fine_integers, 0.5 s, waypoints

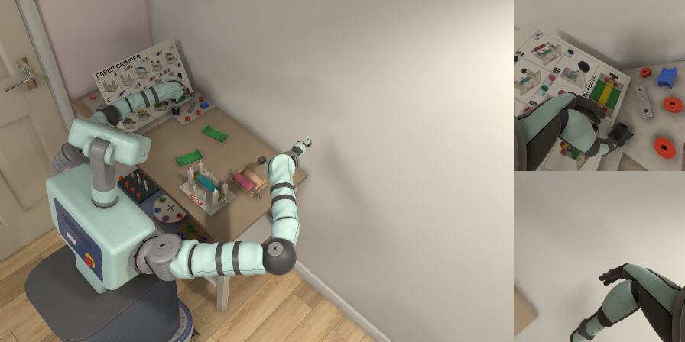R 648 -238 313, 47 7 -88, 87 13 48, 81, tips 13 -10 103, 18 89 104, 3 90 105. L 663 452 67, -1 0 -100, -49 -87 0, 35, tips 12 -15 104, 20 -63 105, 5 -62 106. Base. Camera -184 -692 1363, 50 38 -78, 68 -72 9
64757,-23810,31281,18055,20976,5354,8060,1262,-1036,10330,1783,8901,10427,339,8965,10527,66300,45213,6712,-30392,7943,91,3456,1217,-1538,10427,2029,-6257,10533,529,-6250,10559,0,0,0

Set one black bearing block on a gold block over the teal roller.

64755,-23827,31290,18059,20975,5368,8060,1258,-1031,10331,1785,8896,10429,337,8961,10529,66313,45021,5675,-30370,7964,62,2798,1322,-2154,10377,2029,-6007,10533,528,-5877,10459,1,4,1
